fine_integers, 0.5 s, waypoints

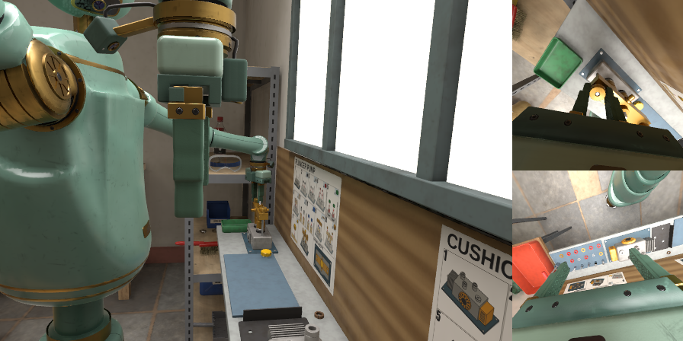R 277 -401 414, 0 0 -100, 0 100 0, 110. L 451 604 151, 1 1 -100, 54 -84 0, 26. Base. Camera 299 -715 480, 11 98 -16, 99 -10 3
27652,-40095,41442,-1,-31410,5,11000,45103,60412,15116,-30138,-8747,-144,2634,0,0,0

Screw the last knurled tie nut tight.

27654,-40150,41398,5,-31408,-2,11000,45162,60384,15093,-28010,-14115,-126,3733,1,-1,0
